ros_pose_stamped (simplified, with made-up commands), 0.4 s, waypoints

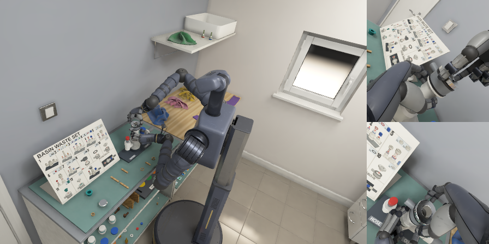R 523 -47 247, 0 -1 -100, 100 -5 0, 62, tips 15 8 125, 24 86 126, 6 85 125, -10 41 58, -22 41 52. L 517 -47 185, 94 -34 -9, -34 -94 0, 36, tips 15 -22 124, 24 -73 125, 6 -73 125, -10 -43 56, -22 -42 51. Base. Camera -96 983 1131, 23 -79 -57, -92 -37 14
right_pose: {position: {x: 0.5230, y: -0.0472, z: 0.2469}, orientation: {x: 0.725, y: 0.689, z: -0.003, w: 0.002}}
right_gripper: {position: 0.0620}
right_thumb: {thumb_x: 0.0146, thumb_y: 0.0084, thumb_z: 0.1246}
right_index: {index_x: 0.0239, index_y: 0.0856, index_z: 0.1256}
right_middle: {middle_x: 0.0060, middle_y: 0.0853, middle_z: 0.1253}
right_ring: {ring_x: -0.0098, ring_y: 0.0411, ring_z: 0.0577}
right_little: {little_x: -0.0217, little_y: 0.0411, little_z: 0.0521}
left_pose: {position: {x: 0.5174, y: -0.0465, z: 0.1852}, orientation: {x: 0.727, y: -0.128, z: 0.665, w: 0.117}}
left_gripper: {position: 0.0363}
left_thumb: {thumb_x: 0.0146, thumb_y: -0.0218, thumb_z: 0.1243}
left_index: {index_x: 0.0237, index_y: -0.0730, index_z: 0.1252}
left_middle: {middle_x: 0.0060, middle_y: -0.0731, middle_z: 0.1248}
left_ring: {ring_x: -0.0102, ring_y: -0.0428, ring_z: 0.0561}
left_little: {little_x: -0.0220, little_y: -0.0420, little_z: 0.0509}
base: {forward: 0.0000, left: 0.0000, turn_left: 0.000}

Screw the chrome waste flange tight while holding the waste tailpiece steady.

right_pose: {position: {x: 0.5230, y: -0.0487, z: 0.2470}, orientation: {x: 0.427, y: 0.904, z: 0.001, w: -0.001}}
right_gripper: {position: 0.0671}
right_thumb: {thumb_x: 0.0147, thumb_y: 0.0051, thumb_z: 0.1245}
right_index: {index_x: 0.0239, index_y: 0.0876, index_z: 0.1256}
right_middle: {middle_x: 0.0060, middle_y: 0.0871, middle_z: 0.1252}
right_ring: {ring_x: -0.0097, ring_y: 0.0403, ring_z: 0.0649}
right_little: {little_x: -0.0208, little_y: 0.0395, little_z: 0.0580}
left_pose: {position: {x: 0.5174, y: -0.0462, z: 0.1852}, orientation: {x: 0.727, y: -0.128, z: 0.665, w: 0.116}}
left_gripper: {position: 0.0218}
left_thumb: {thumb_x: 0.0160, thumb_y: -0.0386, thumb_z: 0.1205}
left_index: {index_x: 0.0228, index_y: -0.0636, index_z: 0.1234}
left_middle: {middle_x: 0.0064, middle_y: -0.0649, middle_z: 0.1228}
left_ring: {ring_x: -0.0105, ring_y: -0.0422, ring_z: 0.0559}
left_little: {little_x: -0.0213, little_y: -0.0412, little_z: 0.0515}
